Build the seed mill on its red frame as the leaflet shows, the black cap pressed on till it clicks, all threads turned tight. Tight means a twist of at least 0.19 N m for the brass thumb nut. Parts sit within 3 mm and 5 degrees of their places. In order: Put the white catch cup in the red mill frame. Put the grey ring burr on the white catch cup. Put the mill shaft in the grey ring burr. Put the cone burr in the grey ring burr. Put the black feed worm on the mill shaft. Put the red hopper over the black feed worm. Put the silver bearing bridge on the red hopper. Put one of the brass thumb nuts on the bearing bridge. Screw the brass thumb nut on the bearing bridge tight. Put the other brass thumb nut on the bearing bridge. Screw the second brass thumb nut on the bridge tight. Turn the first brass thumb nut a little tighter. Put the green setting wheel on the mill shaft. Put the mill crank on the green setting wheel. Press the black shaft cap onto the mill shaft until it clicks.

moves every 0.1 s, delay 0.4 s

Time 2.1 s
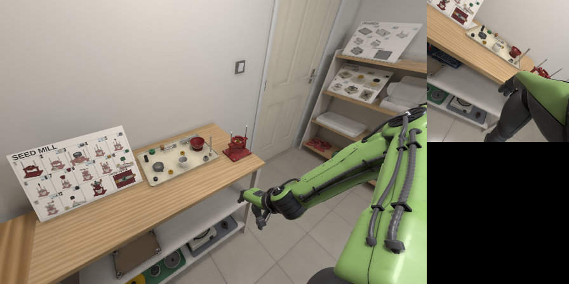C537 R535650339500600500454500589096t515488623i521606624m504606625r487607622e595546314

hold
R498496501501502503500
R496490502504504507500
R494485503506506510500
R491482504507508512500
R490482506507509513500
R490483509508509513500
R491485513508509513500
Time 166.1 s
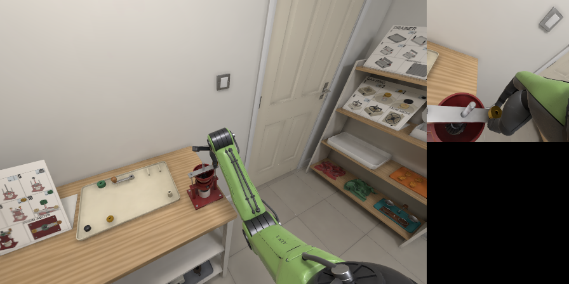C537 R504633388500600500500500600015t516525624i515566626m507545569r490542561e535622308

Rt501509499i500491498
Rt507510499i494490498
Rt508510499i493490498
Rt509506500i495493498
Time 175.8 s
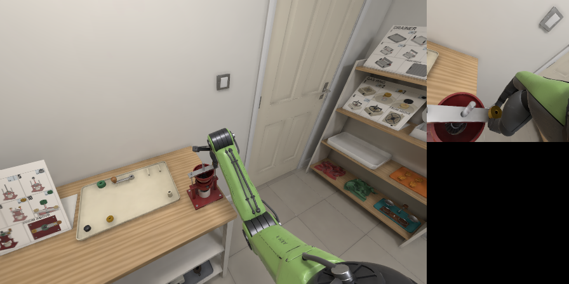C537 R504633388500600500500500600015t516526624i515566625m507545569r490542561e535622308

Rt501510500i500491499
Rt508511499i495490498
Rt509510499i494490497
Rt509506499i495493498
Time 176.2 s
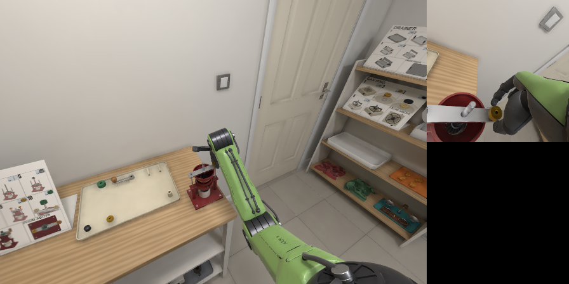C537 R504633388500600500500500600011t502528624i528563626m507545569r490542561e535622308

Rt509505499i495494497
Rt510505499i494494497
Rt510506498i494494497
Rt511507498i494493497
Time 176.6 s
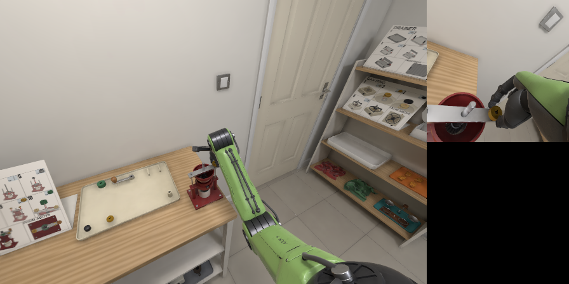C537 R504633388500600500500500600001t502535624i529557626m507545569r490542561e535622308

Rt511508497i494492497
Rt511509497i495492497
Rt510510497i496491497
hold
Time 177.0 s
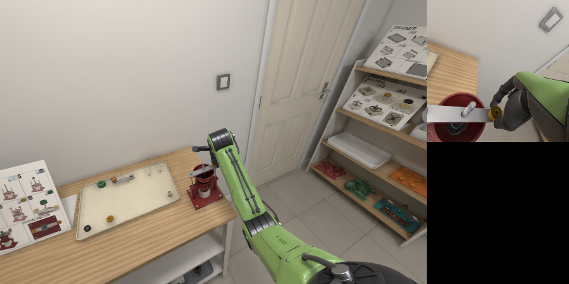C537 R504633388500600500500500600006t505532625i524560626m507545569r490542561e535622308

Rt503498500i498502500
Rt502496500i499505500
Rt500496500i501504500
Rt494498500i506502500
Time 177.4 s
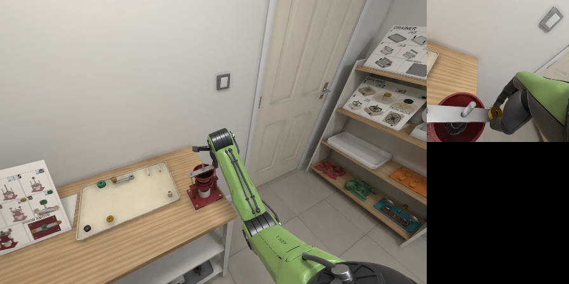C537 R504634388500600500500500600010t513529624i517562626m507545569r490542561e535622308

Rt487502500i512498500
Rt484507500i514494500
Rt489508499i510492499
Rt498509499i503491499
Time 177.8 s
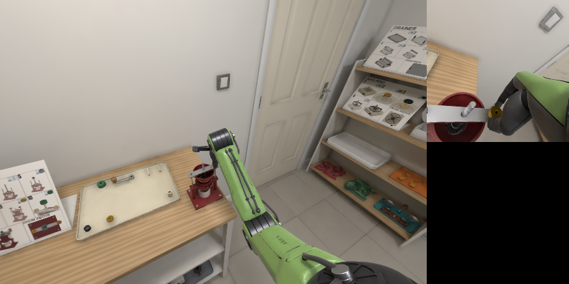C537 R504633388500600500500500600015t516526624i515566626m507545569r490542561e535622308

Rt505510499i496490498
Rt508510499i493490497
Rt509506500i495493498
Ri495493498
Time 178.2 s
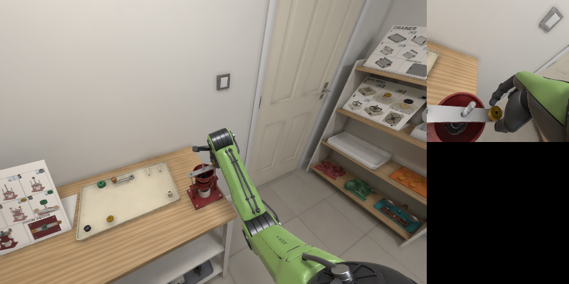C537 R504633388500600500500500600008t500530625i530561626m507545569r490542561e535622308

Rt509505499i495494497
Rt510505498i494494497
Rt511506498i494494497
Rt512507498i494493497
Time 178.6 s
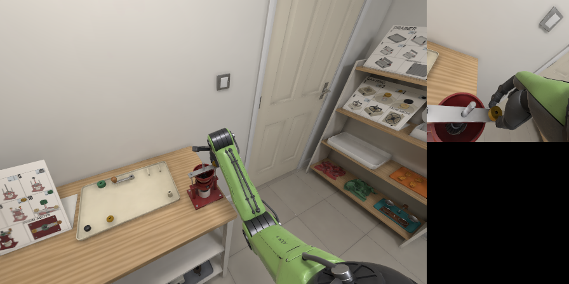C537 R504633388500600500500500600002t502534624i528557625m507545569r490542561e535622308

Rt512509498i494492497
Rt511510497i495491497
hold
Rt504500499i498500499
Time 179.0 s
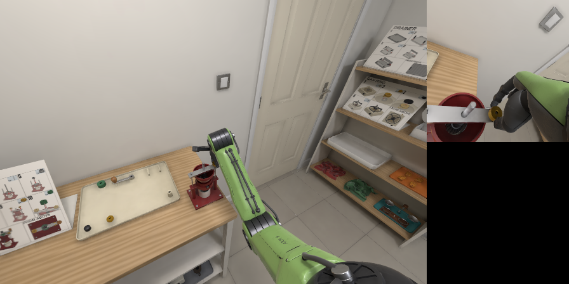C537 R504633388500600500500500600007t506531624i524560626m507545569r490542561e535622308

Rt503497500i499503500
Rt502496500i499504500
Rt496498500i503503500
Rt489501500i510499500
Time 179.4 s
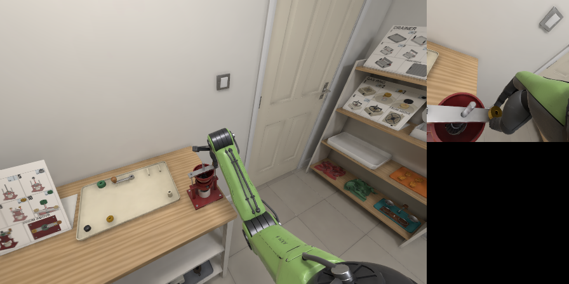C537 R504633388500600500500500600011t514528625i516563626m507545569r490542561e535622308

Rt484505500i514495500
Rt487507500i513493500
Rt494508499i505492499
Rt503510499i499491498
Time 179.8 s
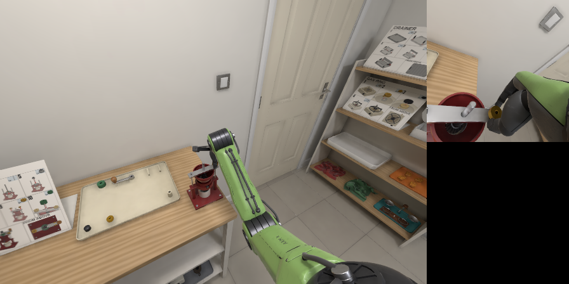C537 R504633388500600500500500600016t516525624i516567626m507545569r490542561e535622308

Rt508511499i494489497
Rt509507500
Rt509506500i495493498
Rt509506499i495493498
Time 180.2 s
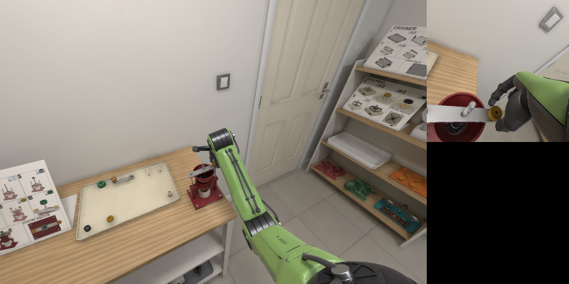C537 R504633388500600500500500600007t500531624i531560626m507545569r490542561e535622308

Rt510506498i494493497
Rt511506498i493493497
Rt512507498i493493497
Rt512508498i493492497
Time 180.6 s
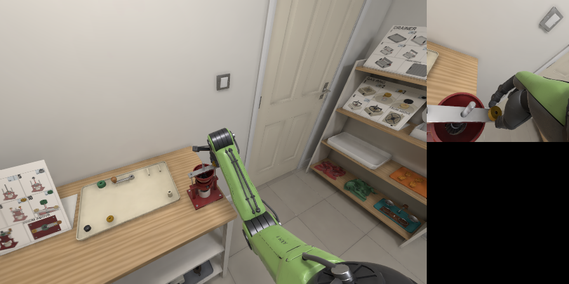C537 R504633388500600500500500600003t503534625i528558626m507545569r490542561e535622308

Rt511510497
Rt510511497i496490497
Rt506501499i498499499
Rt503498499i498502499
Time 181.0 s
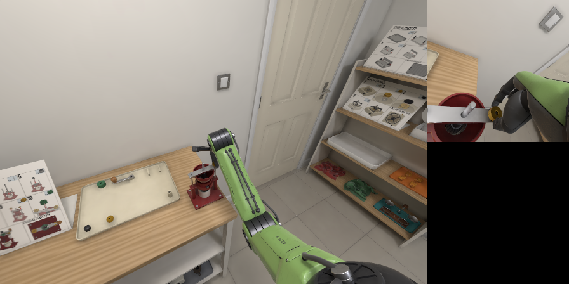C537 R504633388500600500500500600009t508529624i521562626m507545569r490542561e535622308

Rt502496499i500504499
Rt499497500i502503500
Rt492499500i507501500
R500500500t486504500i513496500
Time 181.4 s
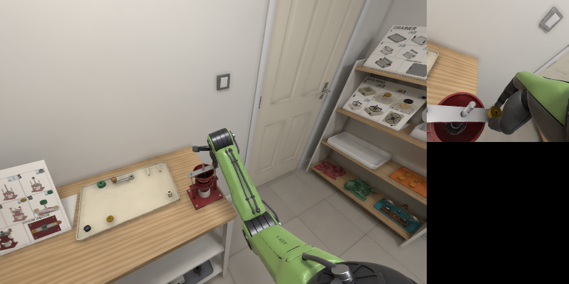C537 R504633388500600500500500600012t515528624i515564626m507545569r490542561e535622308

Rt485507500i514493500
Rt491508500i509492500
Rt499509500i501492499
Rt506511500i495490498
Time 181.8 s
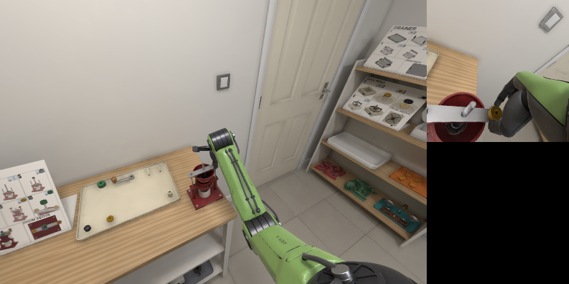C537 R504633388500600500500500600016t512525624i520567626m507545569r490542561e535622308

Rt508510499i493490497
Rt509506499i495493498
Ri495494498
Rt510505499
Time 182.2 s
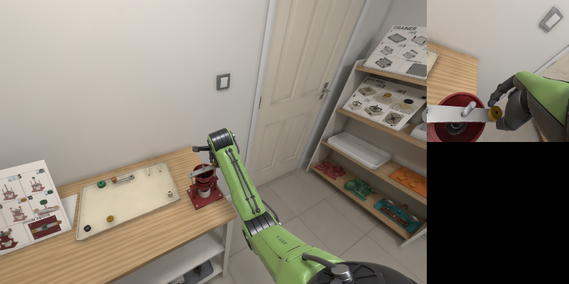C537 R504634388500600500500500600003t501534624i530557625m507545569r490542561e535622308

Rt510506498i494494497
Rt511507498i494494497
Rt511508498i493493497
Rt510509497i494492497
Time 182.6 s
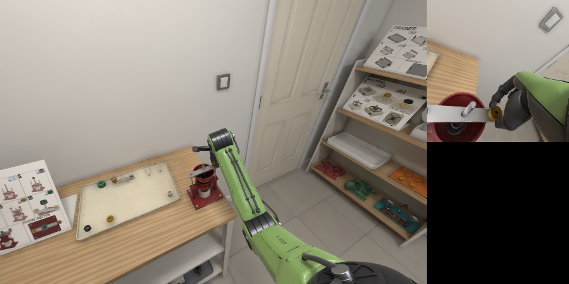C537 R504634388500600500500500600004t504533624i527558626m507545569r490542561e535622308

Rt510510497
hold
Rt503499500i498502500
Rt502496500i498505500
